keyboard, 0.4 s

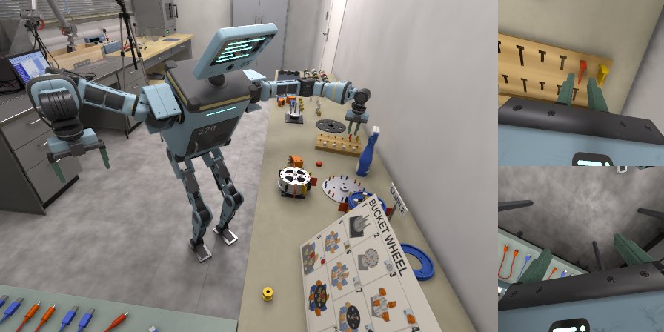R -482 468 629, 0 100 0, 77 0 64, 110. L 606 638 1293, 0 100 -1, 95 0 -31, 24. Base. Camera 708, 2 57 82, 100 -3 0

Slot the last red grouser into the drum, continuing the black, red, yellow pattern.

L> d1 f10
